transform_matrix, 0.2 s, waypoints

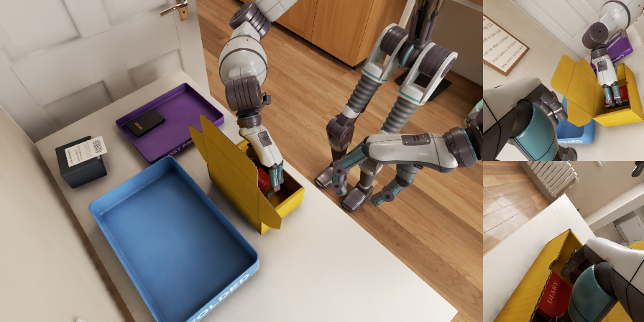R 721 49 52, 33 2 -94, 1 100 3, 76, tips 22 7 153, 30 106 155, 5 102 153. L 687 310 290, 39 -5 -92, -48 84 -25, 50, tips 22 -23 153, 30 -93 154, 6 -93 154. Base. Camera 1051 423 834, -35 -47 -81, -77 63 -4
right matrix: -0.942 0.010 0.335 0.721 0.019 1.000 0.022 0.049 -0.334 0.027 -0.942 0.052; gripper: 0.076; thumb: 0.022 0.007 0.153; index: 0.030 0.106 0.155; middle: 0.005 0.102 0.153
left matrix: -0.785 -0.482 0.390 0.687 -0.540 0.841 -0.046 0.310 -0.305 -0.247 -0.920 0.290; gripper: 0.050; thumb: 0.022 -0.023 0.153; index: 0.030 -0.093 0.154; middle: 0.006 -0.093 0.154
base: 0.000 0.000 0.000

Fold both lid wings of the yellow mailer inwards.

right matrix: -0.943 0.006 0.334 0.717 0.014 1.000 0.023 0.047 -0.334 0.026 -0.942 0.088; gripper: 0.086; thumb: 0.022 0.005 0.153; index: 0.030 0.111 0.155; middle: 0.005 0.110 0.154
left matrix: -0.870 -0.290 0.399 0.700 -0.342 0.938 -0.064 0.298 -0.356 -0.192 -0.915 0.286; gripper: 0.051; thumb: 0.022 -0.022 0.153; index: 0.030 -0.093 0.155
